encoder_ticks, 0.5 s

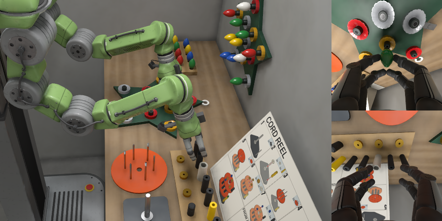R joints 11 -12 55 80 137 129 34, 541 -270 971, 34 0 -94, 0 100 0, 61, tips 18 -38 147, 18 38 147, -18 38 147, -18 -38 146. L joints -17 -14 55 74 50 -120 -74, 515 21 933, 24 -24 -94, 70 71 0, 24, tips 18 19 146, 18 -20 146, -18 -8 142, -18 7 143. Torso joints 751. Base. Camera 292 -1079 1879, 13 73 -67, 99 -12 6
2174,1906,2675,2959,3610,3521,2435,61,18,-38,147,18,38,147,-18,38,147,-18,-38,146,1853,1893,2676,2886,2620,681,1207,24,18,19,146,18,-20,146,-18,-8,142,-18,7,143,751,0,0,2048

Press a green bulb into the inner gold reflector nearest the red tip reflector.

2174,1906,2675,2959,3610,3521,2435,61,18,-39,147,18,38,147,-18,38,147,-18,-38,146,1855,1896,2647,2885,2597,721,1179,9,18,11,144,18,-8,143,-18,-7,141,-18,7,142,751,0,0,2048
